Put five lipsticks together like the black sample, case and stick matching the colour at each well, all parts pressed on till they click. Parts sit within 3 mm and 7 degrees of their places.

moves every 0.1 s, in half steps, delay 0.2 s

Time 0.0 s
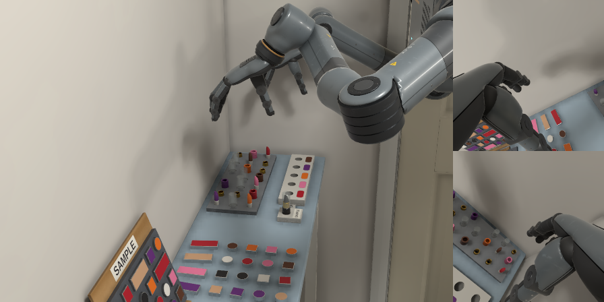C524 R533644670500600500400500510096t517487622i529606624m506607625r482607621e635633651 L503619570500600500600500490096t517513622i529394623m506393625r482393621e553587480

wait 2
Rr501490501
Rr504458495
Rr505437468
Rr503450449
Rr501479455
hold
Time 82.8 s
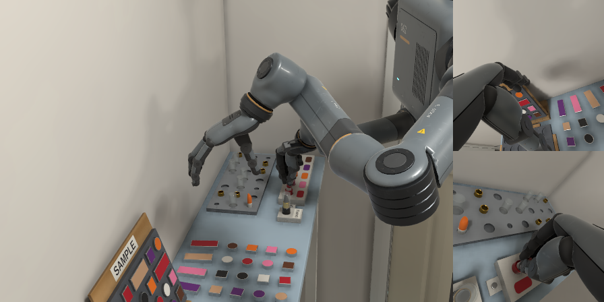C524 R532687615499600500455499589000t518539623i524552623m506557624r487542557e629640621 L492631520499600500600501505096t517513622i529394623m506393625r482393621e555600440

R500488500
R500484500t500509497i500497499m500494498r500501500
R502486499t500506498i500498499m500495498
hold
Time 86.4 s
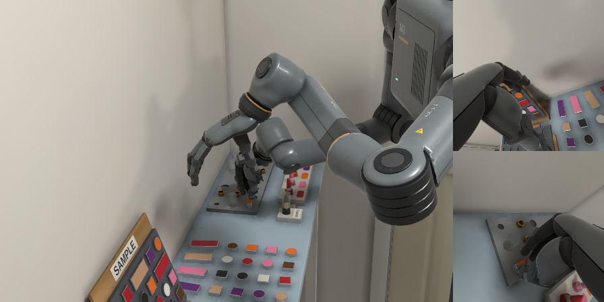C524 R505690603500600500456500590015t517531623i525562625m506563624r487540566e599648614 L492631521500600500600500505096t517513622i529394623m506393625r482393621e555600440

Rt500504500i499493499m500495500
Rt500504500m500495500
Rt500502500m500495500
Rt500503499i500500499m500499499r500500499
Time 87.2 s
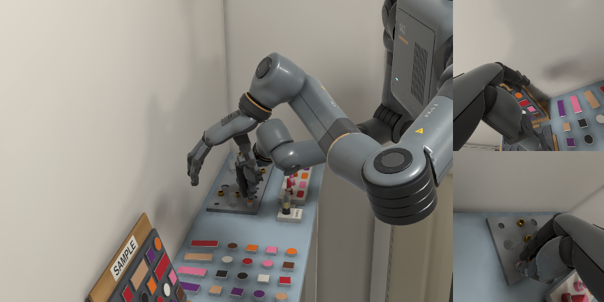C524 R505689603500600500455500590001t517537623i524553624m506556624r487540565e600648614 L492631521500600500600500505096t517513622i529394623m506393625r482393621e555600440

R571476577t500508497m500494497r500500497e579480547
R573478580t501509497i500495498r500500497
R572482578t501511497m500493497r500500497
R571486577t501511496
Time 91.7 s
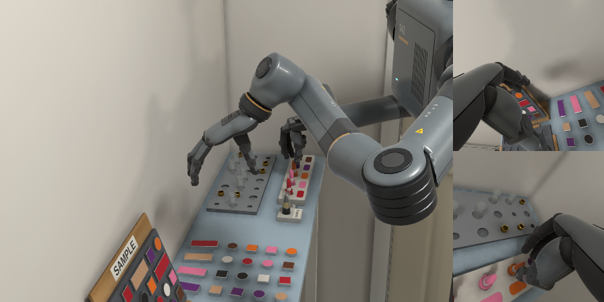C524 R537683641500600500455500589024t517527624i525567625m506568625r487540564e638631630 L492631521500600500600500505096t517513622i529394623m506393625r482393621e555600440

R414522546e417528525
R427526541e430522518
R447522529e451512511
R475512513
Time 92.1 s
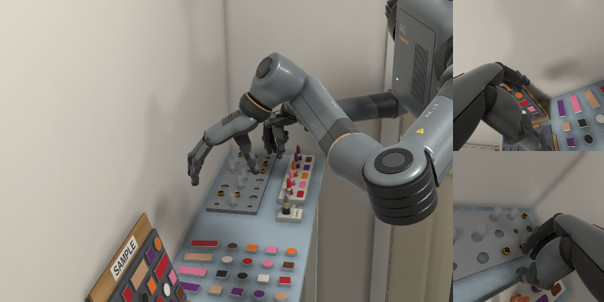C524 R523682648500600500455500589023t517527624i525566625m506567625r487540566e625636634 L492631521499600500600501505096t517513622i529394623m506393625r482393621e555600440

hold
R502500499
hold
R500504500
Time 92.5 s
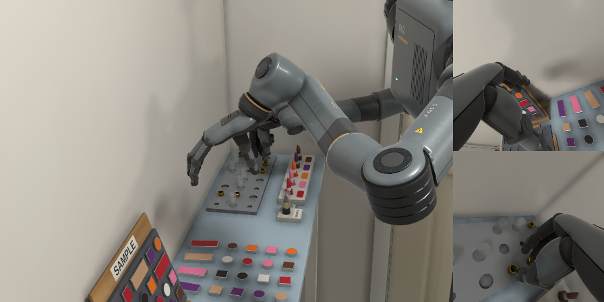C524 R516685652500600500455500589023t517527624i525566625m506567625r487540566e618638636 L492631521500600500600500505096t517513622i529394623m506393625r482393621e555600440

R500524500
R500546500t500502500i500498500m500498500
R500550500t500505499
R500542500t499503500m500498500
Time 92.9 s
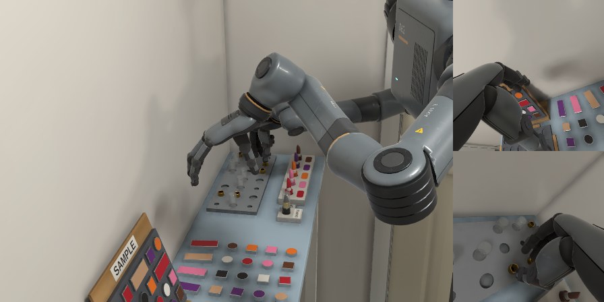C524 R516687652500600500455500589023t517527624i525566625m506567625r487540566e618638635 L492631521500600500600500505096t517513622i529394623m506393625r482393621e555600440

R500528500t499505500i500495500m500495500
R500512500t500504500m500495500
Rt500505500i500495500m500495500
Rt501503499i500499499m500499499
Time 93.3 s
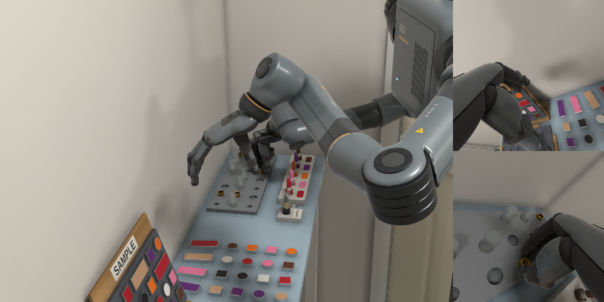C524 R516696652500600500455500589016t517531624i525563625m506564625r487540566e617639634 L492631521500600500600500505096t517513622i529394623m506393625r482393621e555600440

Rt501508498i500497499m500497499r500500499
R501500502t501512496i500495498m500495497r500500497
Rt501513496
Ri499493498m500494498r500500497
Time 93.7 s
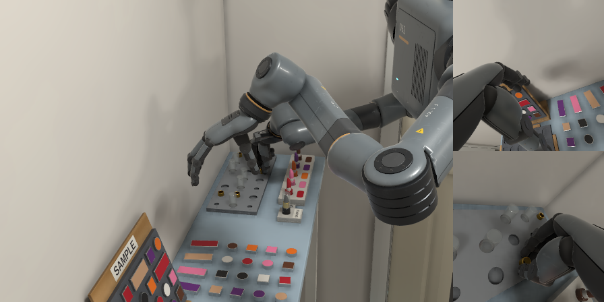C524 R516696652500600500455500589010t517534624i525560624m506560624r487540566e617639633 L492631521500600500600500505096t517513622i529394623m506393625r482393621e555600440

Rr500500497
Rr500500497
R500498500r500500497
R500484500
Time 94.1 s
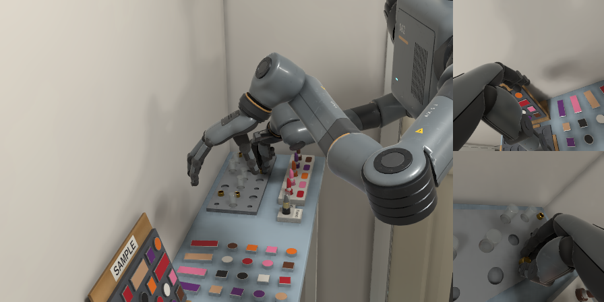C524 R516696652500600500455500589008t517535623i525560624m506559624r487540562e617639633 L492631521500600500600500505096t517513622i529394623m506393625r482393621e555600440

R503470501r500501497e506494510
R519458500
R537452504
R557450506r500501499
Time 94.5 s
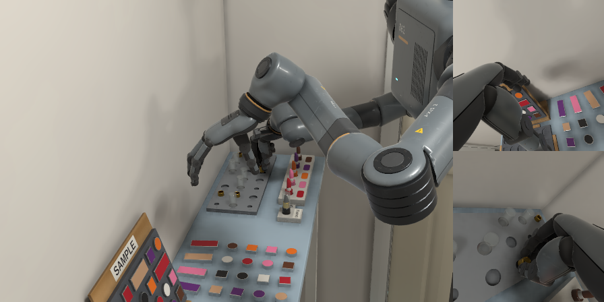C524 R516694652500600500455500589008t517535623i525559624m506559624r487540559e618639634 L492631521500600500600500505096t517513622i529394623m506393625r482393621e555600440

R570452508
R576460506e574462496
R573472506e573458494
R559488505e557466490
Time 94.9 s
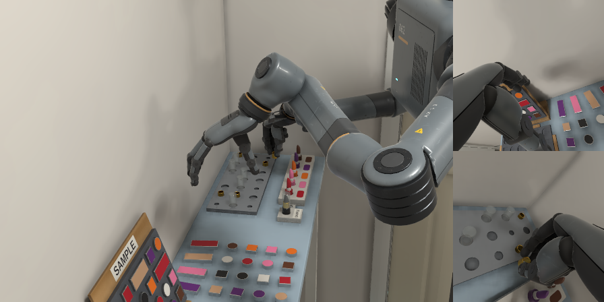C524 R527682653500600500455500589008t516535623i525559624m506559624r487542557e629634635 L492631521500600500600500505096t517513622i529394623m506393625r482393621e555600440

R541504503e540478488
R520508502e519490493
Re506496499
hold
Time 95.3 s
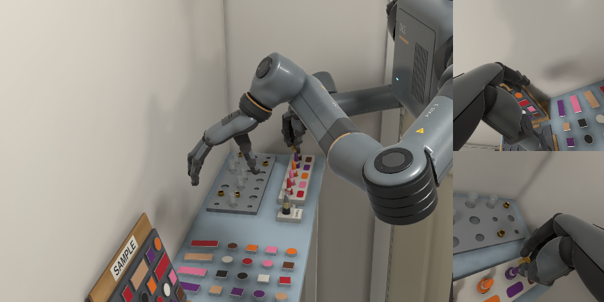C524 R540679655500600500455500589008t516535623i525559624m506559624r487542557e642627633 L492631521500600500600500505096t517513622i529394623m506393625r482393621e555600440

hold
R499508498t501513496m500494497r500501499
R500516496t501514496
R501524497t501514495i499493498
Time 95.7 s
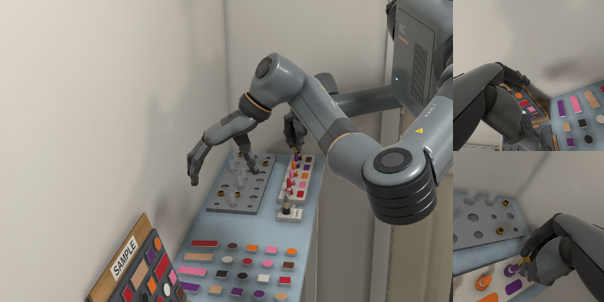C524 R541679655500600500455500589008t516535623i525559624m506559624r487542557e643626633 L492631521500600500600500505096t517513622i529394623m506393625r482393621e555600440

R499528498
R500532500
R500530500t501510497i500494498m500495498
R500522500t500503499i500498499m500498499
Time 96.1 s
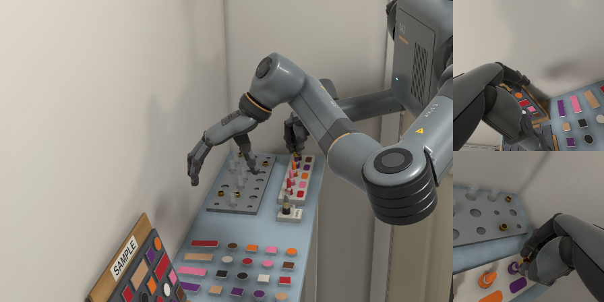C524 R541684654500600500455500589008t516535623i525560625m506560624r486543556e642627632 L492631521500600500600500505096t517513622i529394623m506393625r482393621e555600440

R500512500t500499500i500501500m500501500
Rt500499500i500502500m500501500
Rt500499500i500502500m500502500
Rt500498500i500503500m500503500
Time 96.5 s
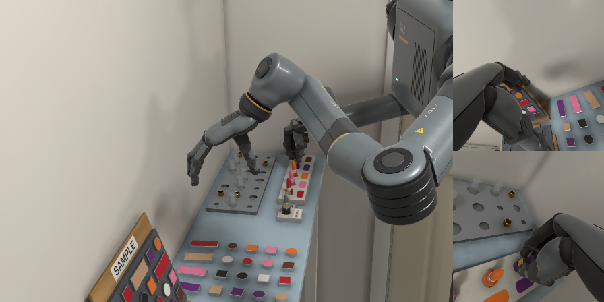C524 R541689655500600500455500589010t516534623i525560624m506560624r486543556e642628631 L492631521500600500600500505096t517513622i529394623m506393625r482393621e555600440

hold
Rt500498500i500501500r500500501
Rt501498500r500499505
R500492500
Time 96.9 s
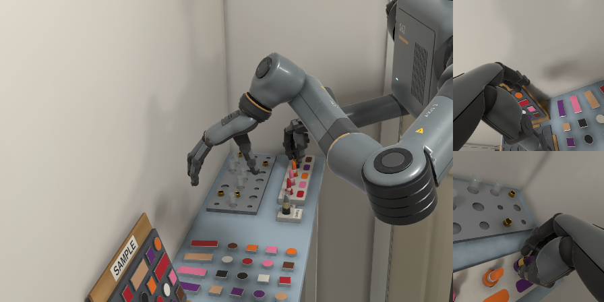C524 R541689655500600500455500589015t516532623i525563625m506563624r486543556e642628631 L492631521500600500600500505096t517513622i529394623m506393625r482393621e555600440

R500486500t501503500i500498500m500497500r500498509
R500490500t500505500i500495500m500495500
Rm500495500
Rt500504500i500495500m500495500
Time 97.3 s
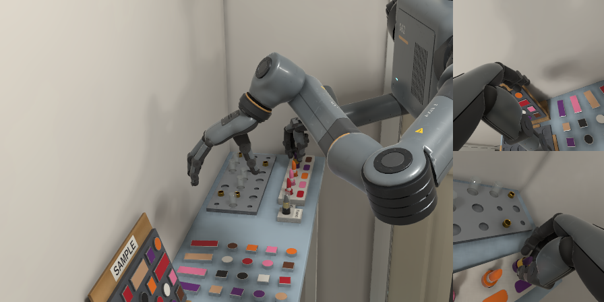C524 R541688655500600500455500589016t517531623i525563625m506563625r487541562e642628631 L492631521500600500600500505096t517513622i529394623m506393625r482393621e555600440

Rt500504500i500495500m500495500
Rt500504500i500495500m500495500
Rt500501500i500499500m500499500
Rt501507498i500497499m500497498r500500499
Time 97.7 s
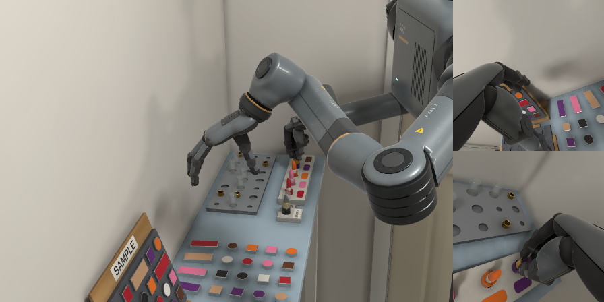C524 R541687655500600500455500589006t517535624i524558625m506558625r487541567e642628631 L492631521500600500600500505096t517513622i529394623m506393625r482393621e555600440

Rt502513495i500495497m500494496r500500497
Rt502516494i499493497m500492496
Rr500500497
Ri499492497m500491496r500500497
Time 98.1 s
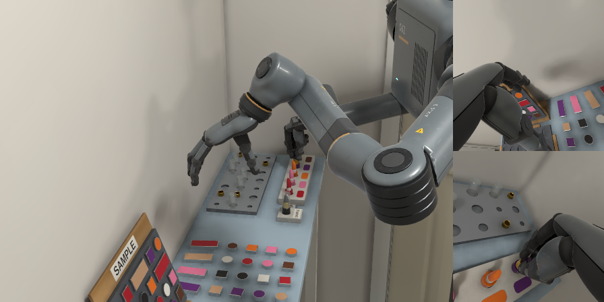C524 R541687655500600500455500589003t517537623i524556625m506557625r487541565e642628631 L492631521500600500600500505096t517513622i529394623m506393625r482393621e555600440

Rr500500497
Rr500500497
hold
Rt501514495r500501497
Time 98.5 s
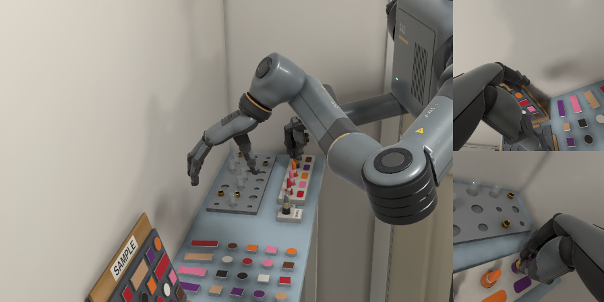C524 R541687655500600500455500589002t517538623i524556624m506557625r487541562e642628631 L492631521500600500600500505096t517513622i529394623m506393625r482393621e555600440

R500504500
R500508500
R500516500r500501498e499500503
R500524500e499502503
R503528501e499504498
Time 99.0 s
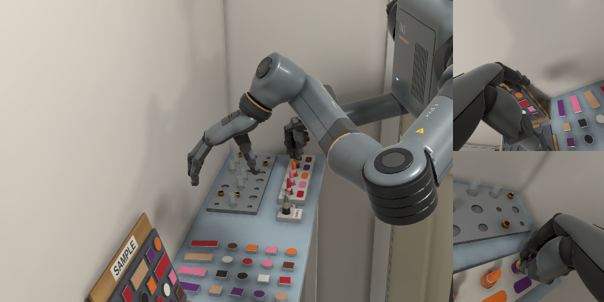C524 R541688655500600501455499589002t517538623i524556624m506557625r487542558e642628631 L492631520499600500600501505096t517513622i529394623m506393625r482393621e555600440

R501534502497502499500e498504497
R502536503
R503536501
R503536501
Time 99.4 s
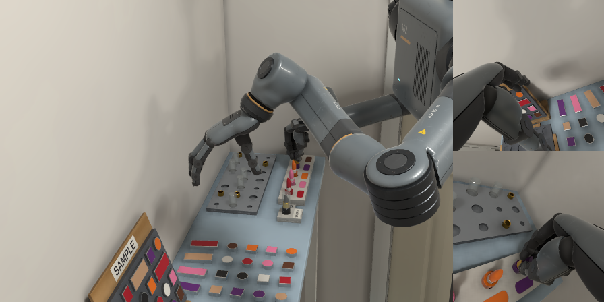C524 R541688655499600502455498590002t516537623i524554624m506557625r486543556e642628632 L493631520499600500600501505096t517513622i529394623m506393625r482393621e555600440

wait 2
R503526501t501508498i500497499m500496498
R503518501t500501500i500500501m500499500
R503508501t500499500i500501500m500501500
R503500501t500498500i500502500m500502500
